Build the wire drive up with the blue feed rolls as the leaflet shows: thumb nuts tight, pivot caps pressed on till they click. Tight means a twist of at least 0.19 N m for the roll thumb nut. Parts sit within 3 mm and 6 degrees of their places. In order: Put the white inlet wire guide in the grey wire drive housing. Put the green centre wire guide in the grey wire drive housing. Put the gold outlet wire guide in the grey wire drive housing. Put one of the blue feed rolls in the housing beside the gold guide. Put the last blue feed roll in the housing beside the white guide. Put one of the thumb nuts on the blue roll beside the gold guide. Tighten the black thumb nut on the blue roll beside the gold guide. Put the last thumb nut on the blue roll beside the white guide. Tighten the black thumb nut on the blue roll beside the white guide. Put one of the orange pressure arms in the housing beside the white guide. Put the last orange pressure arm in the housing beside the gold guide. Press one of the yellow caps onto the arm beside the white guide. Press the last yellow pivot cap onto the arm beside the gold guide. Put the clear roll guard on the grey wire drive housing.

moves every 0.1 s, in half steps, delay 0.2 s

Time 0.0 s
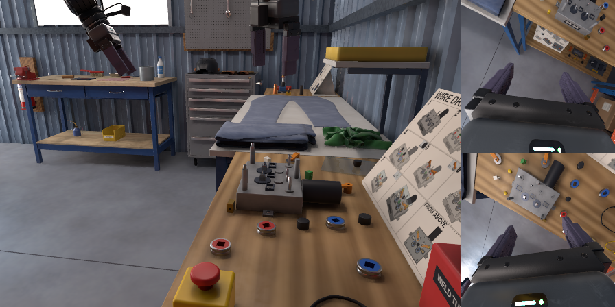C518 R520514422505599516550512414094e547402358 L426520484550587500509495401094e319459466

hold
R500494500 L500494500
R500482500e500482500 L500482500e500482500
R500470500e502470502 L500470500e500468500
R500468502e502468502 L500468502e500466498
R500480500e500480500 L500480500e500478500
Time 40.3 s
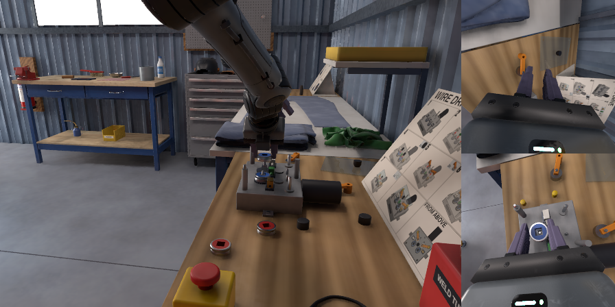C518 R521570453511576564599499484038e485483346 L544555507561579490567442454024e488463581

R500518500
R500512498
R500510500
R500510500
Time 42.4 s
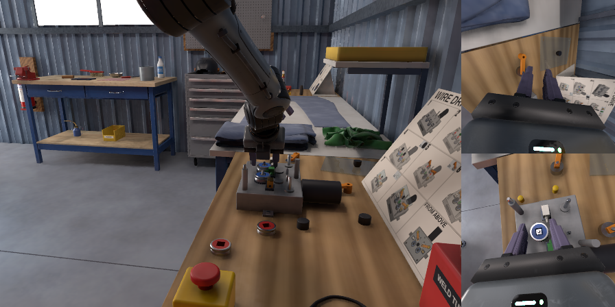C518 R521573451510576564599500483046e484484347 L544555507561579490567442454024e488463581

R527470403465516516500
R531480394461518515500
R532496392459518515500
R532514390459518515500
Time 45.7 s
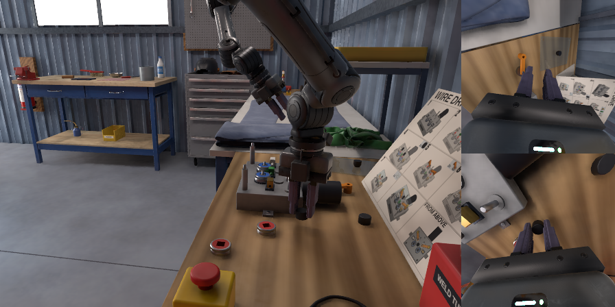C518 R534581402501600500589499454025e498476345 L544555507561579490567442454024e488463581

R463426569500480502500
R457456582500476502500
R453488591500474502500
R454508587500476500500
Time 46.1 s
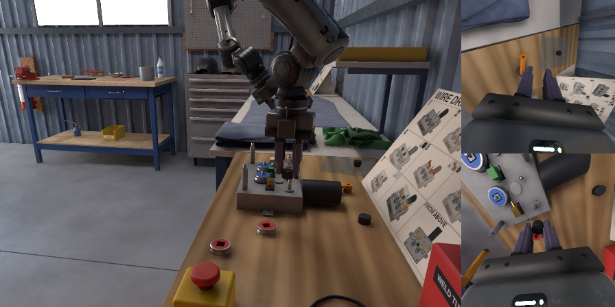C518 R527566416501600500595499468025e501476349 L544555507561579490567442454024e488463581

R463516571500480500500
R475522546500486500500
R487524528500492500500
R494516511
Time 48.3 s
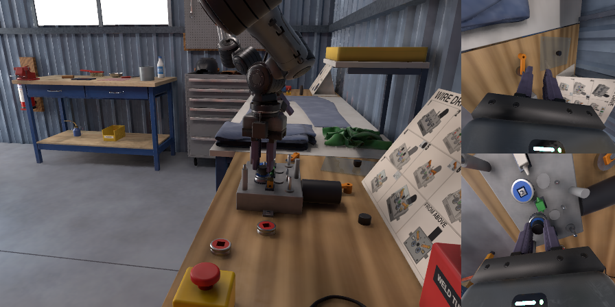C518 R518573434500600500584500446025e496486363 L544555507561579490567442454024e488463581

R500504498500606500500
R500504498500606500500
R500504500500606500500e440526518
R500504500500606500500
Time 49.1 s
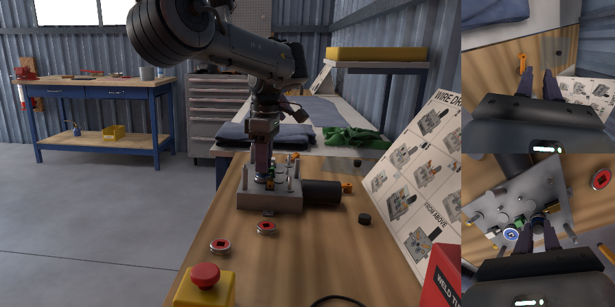C518 R518574433500600500445500416025e472497371 L544556507561579490567442454024e488463581

R498504500500606500500
R498504500500606500500
R498504500500606500500
R500504500502606500500
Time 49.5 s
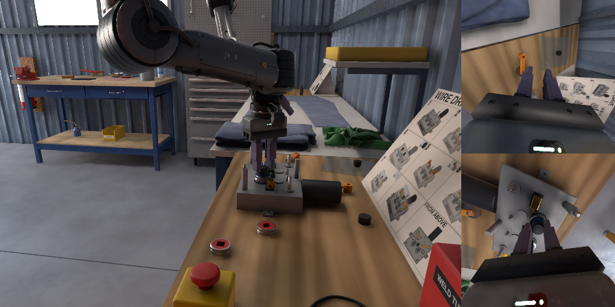C518 R518574433500600500402500481025e460499376 L544555507561579490567442454024e488463581

R500504500502606500500
R500504500500606500500
R500504500500606500500
R500504500500604500500
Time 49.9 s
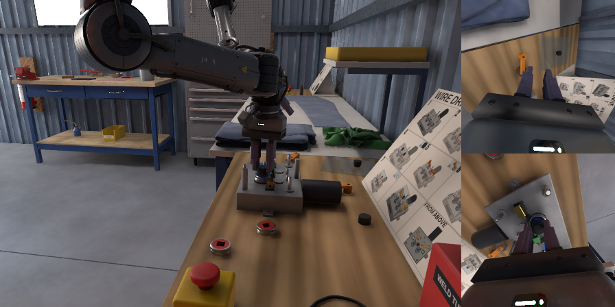C518 R518574433500600500417500556025e451500378 L544556507561579490567442454024e488463581

R500504500500604500500
R500504500500606500500
R500504500500606500500
R500504500500606500500
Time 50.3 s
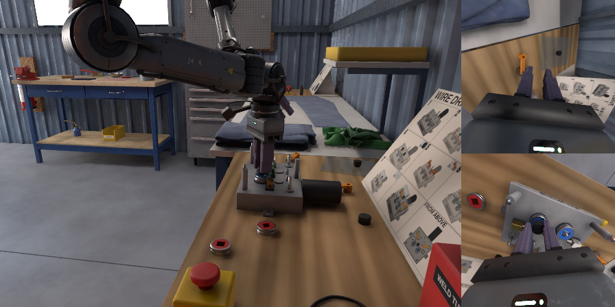C518 R518574433500600500481500598025e447500380 L544555507561579490567442454024e488463581

R500506500500606500500
R500506500500604500500
R500506500500606500500
R500506500500606500500
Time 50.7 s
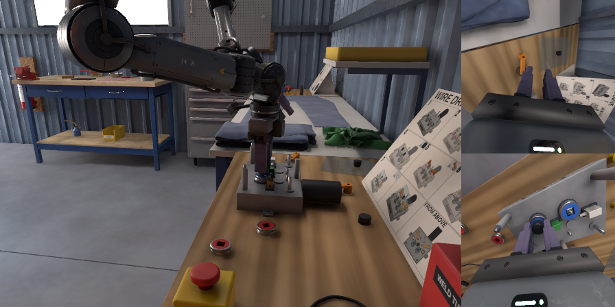C518 R518574434500600500557500582025e445500384 L544555507561579490567442454024e488463581

R500506500500606500500
R500506500500604500500
R500506500500604500500
R500506500500606500500e497500538
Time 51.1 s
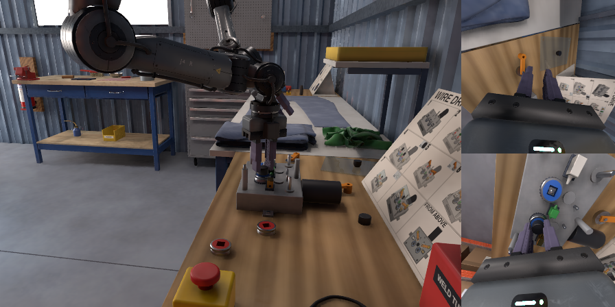C518 R518574434500600500599500517025e445500389 L544555507561579490567442454024e488463581

R500506500500606500500
R500506500500606500500
R498506500500598500500
R498506500500562500500
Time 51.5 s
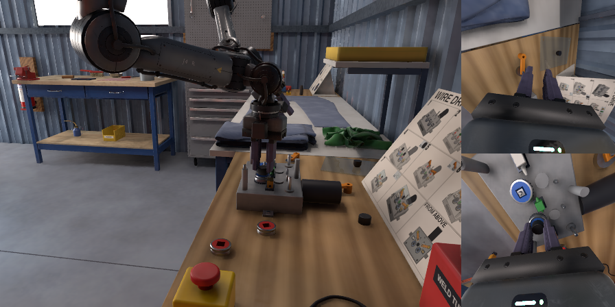C518 R518574434500600500582500442025e445500398 L544555507561579490567442454024e488463581

hold
hold
hold
R498506500500502500514
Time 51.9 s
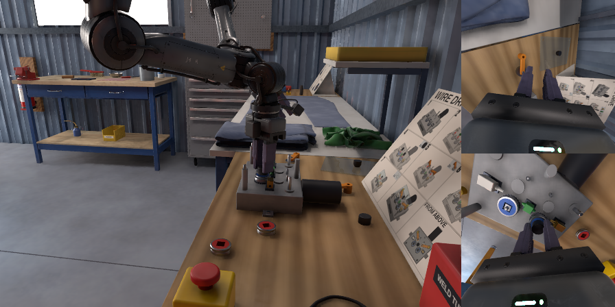C518 R518574433500600500555500417025e445499403 L544555507561579490567442454024e488463581

R498506500500500500508
R498506500500500500500
hold
R500500500500494500500
R500498500502456498500
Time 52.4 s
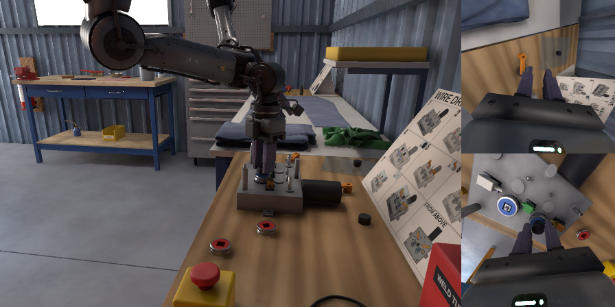C518 R518575433500600500555500416039e444499404 L544556507561579490567442454024e488463581

R500500498502414498500e493506450
R496502497500396500500
R500500498500394500500
R502500502502394500500
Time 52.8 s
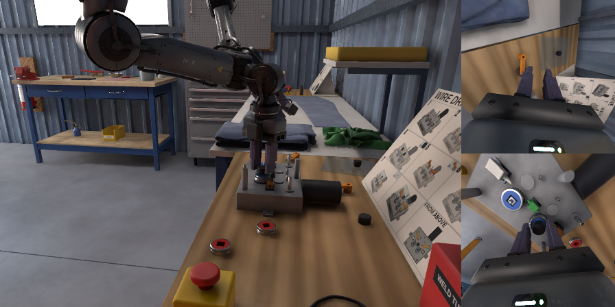C518 R517575433500600500585500447033e444500395 L544555507561579490567442454024e488463581

R500500500502396500500
R500500500500394498500
R500500500500394498500
R500500500502396500500
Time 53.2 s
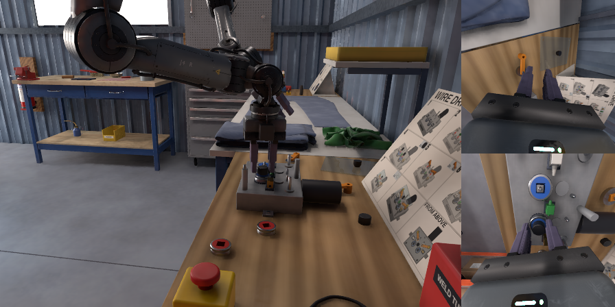C518 R517575433500600500597500525033e444500387 L544555507561579490567442454024e488463581

R500500500502396500500
R500500500500396500500
R500500500500394500500
R500500500500394500500
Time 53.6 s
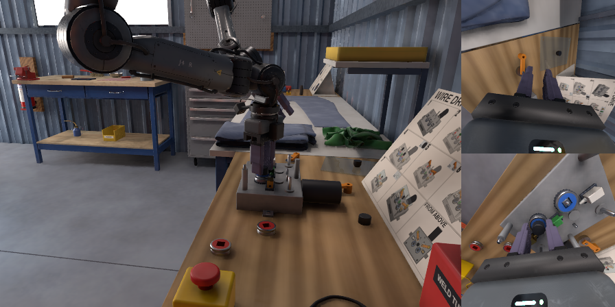C518 R517575433500600500548499588033e445500382 L544555507561579490567442454024e488463581

R500502500500394500500
R500500500500396500500
R500500500500396500500
R500500500500396500500e528500491
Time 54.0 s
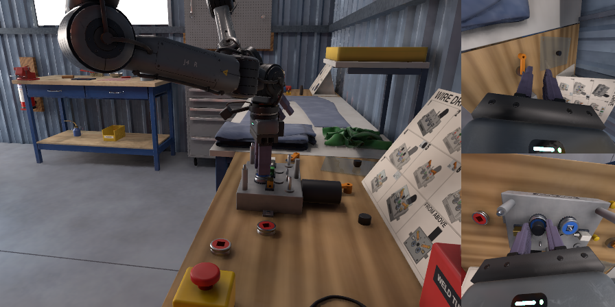C518 R517575433501600500469500595033e448500379 L544555507561579490567442454024e488463581

R502500498500396500500
R502500500500394500500
R500502502500394502500
R500502500500396502500
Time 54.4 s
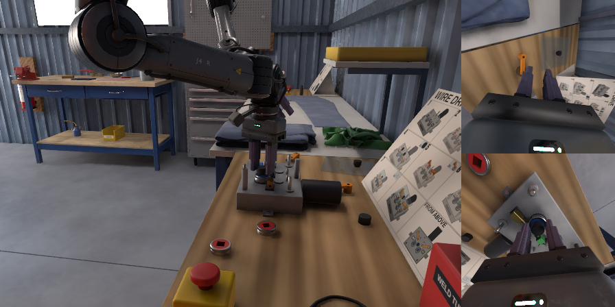C518 R518574433501600500410501544033e455500376 L544555507561579490567442454024e488463581

R500500500500396500500
R500500500500396500500
R500500500500396500500
R500500500500394502500
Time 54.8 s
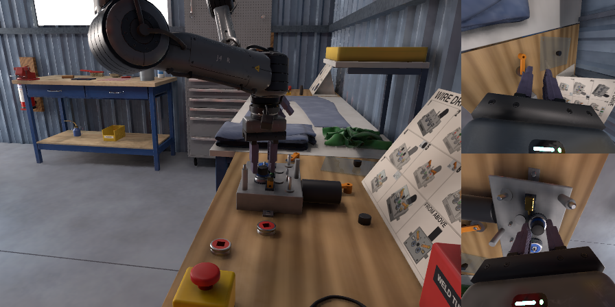C518 R517575433501600500406501465033e465499372 L544555507561579490567442454024e488463581

R500500498500394502500
R502500502500396500500
R500502500500396500500
R500500500500396500500
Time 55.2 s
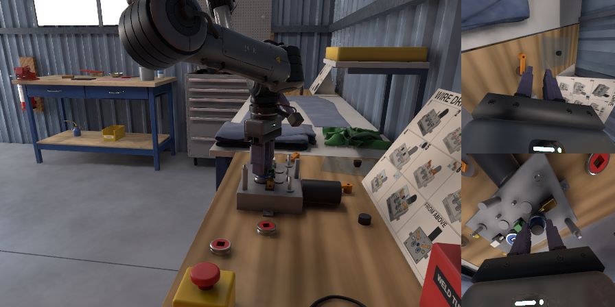C518 R518575433501600500461501408033e480494367 L544555507561579490567442454024e488463581

R500500500500396500500
R500500500500396502500
R500500500500400502500
R500500500500432500500
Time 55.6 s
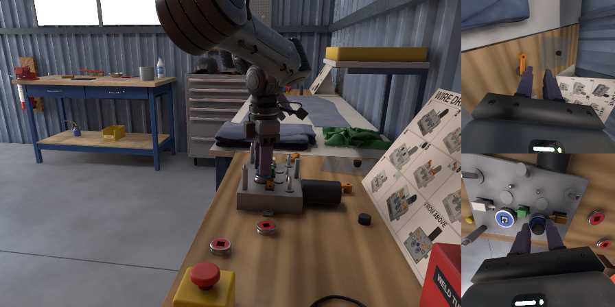C518 R517575433501600500539500408033e493488363 L544555507561579490567442454024e488463581

R500500500500466500467
hold
R500500500500496500500
R500500500
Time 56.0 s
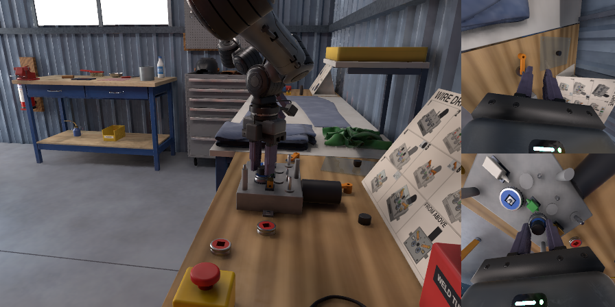C518 R517575433500600500574500433032e498485363 L544555507561579490567442454024e488463581

hold
hold
R500500500502546500500e471516501
R500500502502592500500
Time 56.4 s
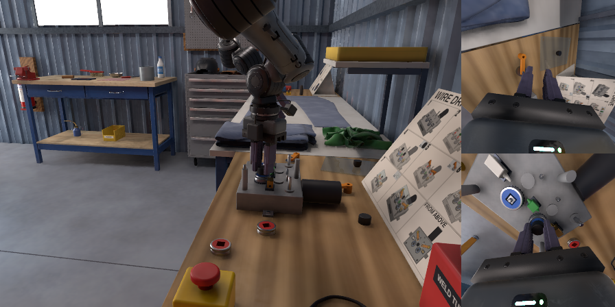C518 R518575433500600500575500434025e498485363 L544555507561579490567442454024e488463581

R500500502500608500500
R500500502500608502500
R500500502502608500500
R500500502500608500500e438526519
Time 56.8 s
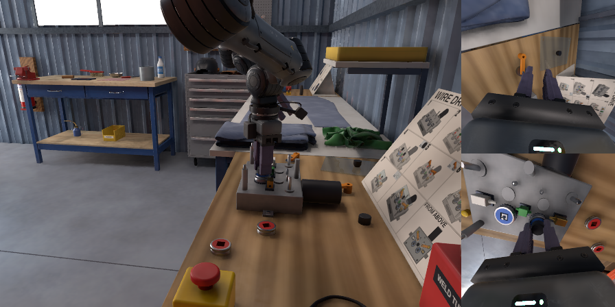C518 R517575433500600500510500400025e487491365 L544555507561579490567442454024e488463581

R500500502500606500500
R500500502502606500500
R500500500502608502500
R500500500500608502500
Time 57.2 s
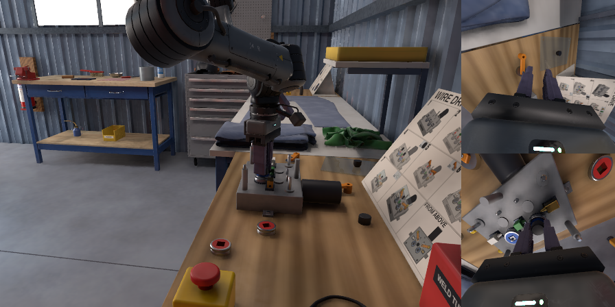C518 R518575434500600500434500425025e474496369 L544555507561579490567442454024e488463581

R500500500500608500500
R500500500500608500500
R500500500500606502500
R500500500500606502500
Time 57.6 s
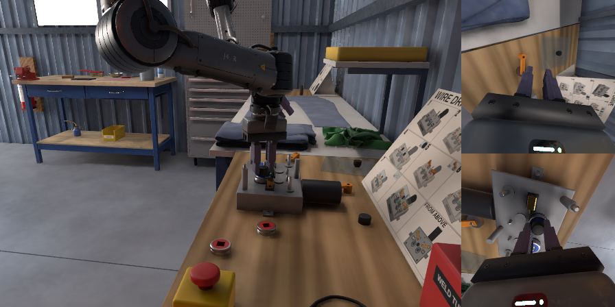C518 R518575434500600500400500497025e461499375 L544555507561579490567442454024e488463581

R500500500500608502500
R498498500500608502500
R498498500502606502500
R498498500502606500500
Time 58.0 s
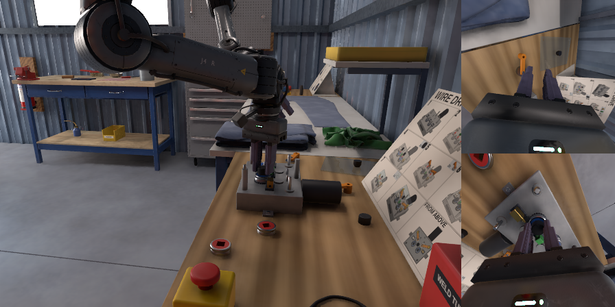C518 R518575434500600500430500571025e452500378 L544555507561579490567442454024e488463581

R498498500500606502500
R498498500500608502500
R498498500500608500500
R498498500500608500500
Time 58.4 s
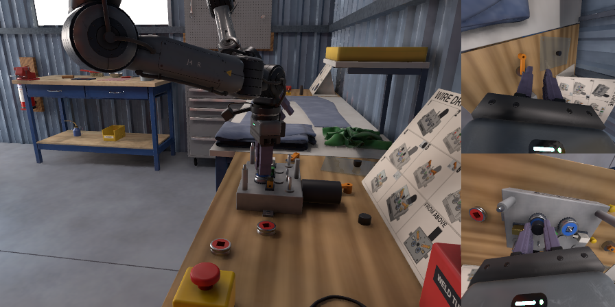C518 R518575433500600501503499600025e447500381 L544555507561579490567442454024e488463581

R498498500500606500500
R498498500502606500500
R498498500502606500500
R498498500500606500500
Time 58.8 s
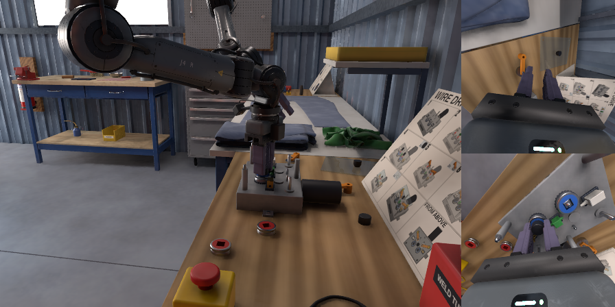C518 R518575433500600501576499565025e444500385 L544555507561579490567442454024e488463581

R498498502500608502500
R498498502500608502500e499500530
R498498502500606500500
R498498502500606500500
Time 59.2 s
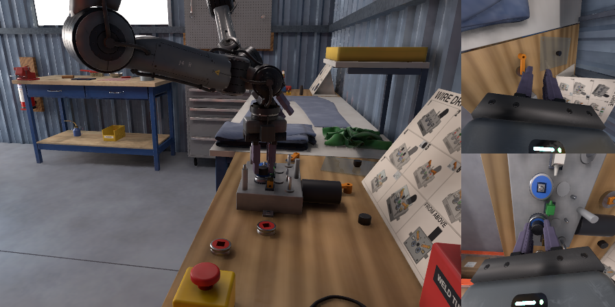C518 R518575433500600500599500490025e443500391 L544555507561579490567442454024e488463581

R498498502502606500500
R498498502502600500500e498496555
R498498502500562502500
R498498502500522502500
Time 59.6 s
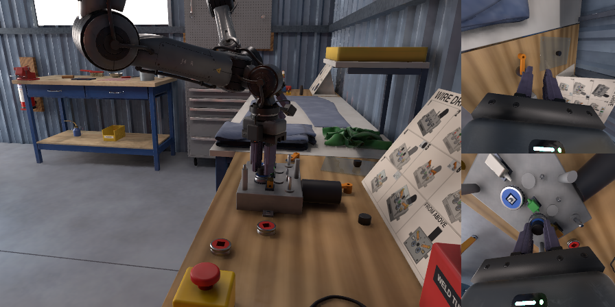C518 R518575433501600500563500422025e443499402 L544555507561579490567442454024e488463581

hold
hold
R498498502502498500515
R498498502502498500508
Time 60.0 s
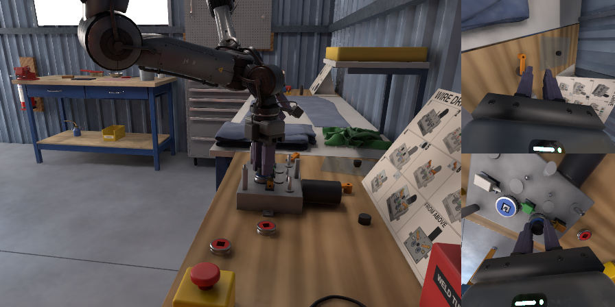C518 R518575433500600500554500416025e443499403 L544555507561579490567442454024e488463581

hold
R500498500
hold
hold
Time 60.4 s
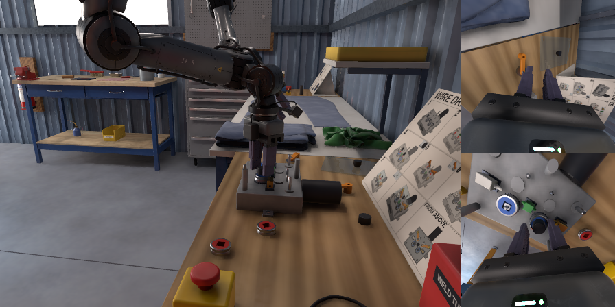C518 R517575433500600501554501416040e443499403 L544555507561579490567442454024e488463581

hold
hold
R500500500498492500500
R502500500500454500500
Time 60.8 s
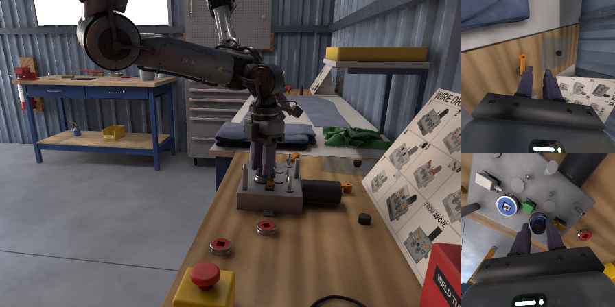C518 R517575433500600501555501416033e443499403 L544555507561579490567442454024e488463581

R502500500500416500500
R500500498500398500500
R500498500502394498500
R500498502502394498500
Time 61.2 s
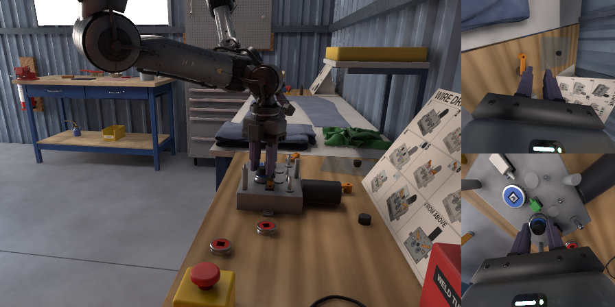C518 R518575433500600500590500456033e444500395 L544555507561579490567442454024e488463581

R498500502500396500500
R502500500500396500500
R502498500502394500500
R500498500502396500500
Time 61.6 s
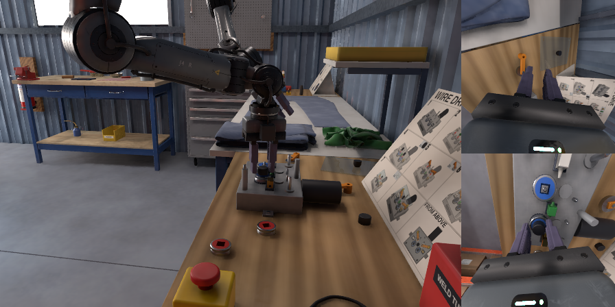C518 R518575434500600500594500535033e444500387 L544555507561579490567442454024e488463581

R500500500502396500500
R500500500502394500500
R500500500500394500500
R500500502500396498500
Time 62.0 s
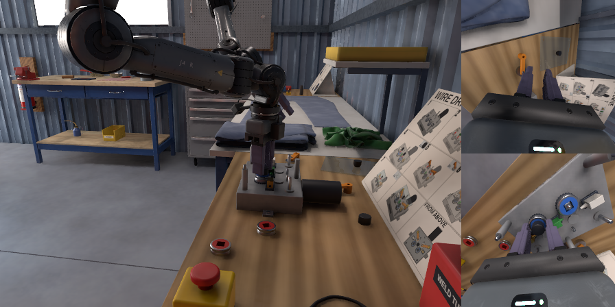C518 R518575434500600501539499592033e445500383 L544555507561579490567442454024e488463581

R500500500502396500500
R498498500502394500500e520500489
R500498502500396500500
R500500498500396500500
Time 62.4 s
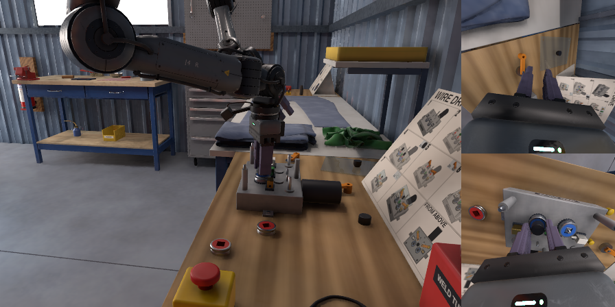C518 R517574434500600501460499592033e448500380 L544555507561579490567442454024e488463581

R500500500502394500500
R498500500500394500500
R500500500500396500500
R500500500500396500500
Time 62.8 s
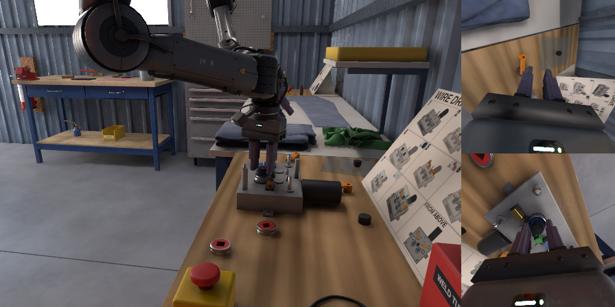C518 R517574434500600500406500534033e455500377 L544555507561579490567442454024e488463581

R500500500500396500500
R500500500500394500500
R502498500500396500500
R502500500500396502500
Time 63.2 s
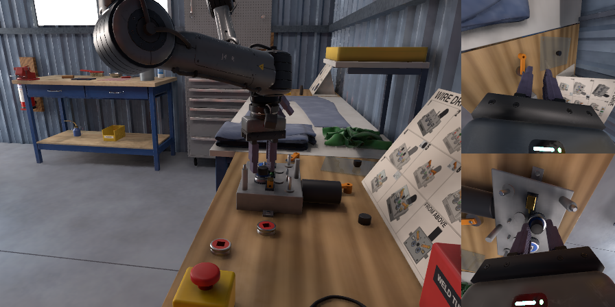C518 R517574434500600500410500456033e466499372 L544555507561579490567442454024e488463581

R500500498500396502500
R500500498500396500500
R500500500500396500500
R500500500500394500500e552476483
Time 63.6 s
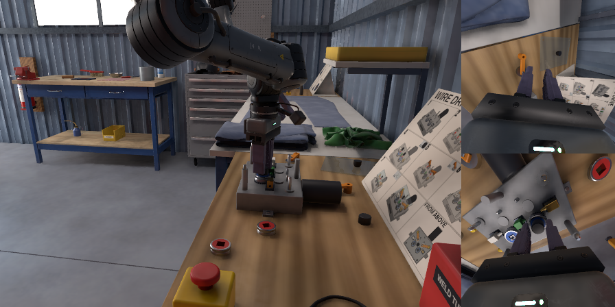C518 R517574433500600500470500405033e481494367 L544555507561579490567442454024e488463581

R502498500502394500500
R500500500502396500500
R500500500500400500500
R500500500500430500500
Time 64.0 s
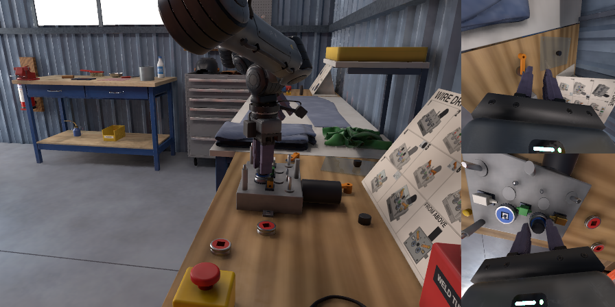C518 R517574433501600500548500412033e492489363 L544555507561579490567442454024e488463581

R500498500500466500500
hold
hold
R502500502500500500467
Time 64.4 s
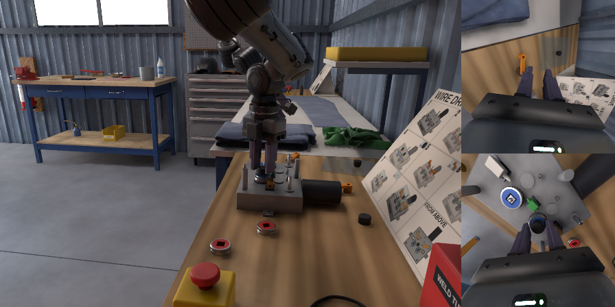C518 R517574433501600500575500433033e497486363 L544555507561579490567442454024e488463581

hold
hold
hold
hold
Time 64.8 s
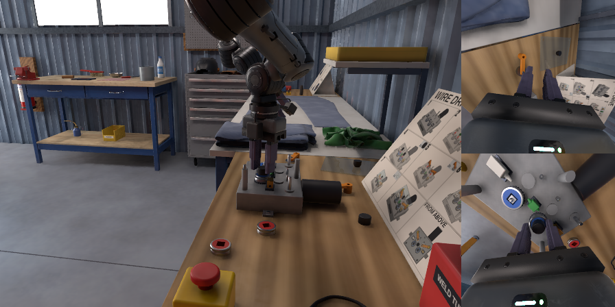C518 R517574433500600500575500434033e497486363 L544555507561579490567442454024e488463581

hold
hold
hold
R500500500500546500500
R500500502500592502500e454526508
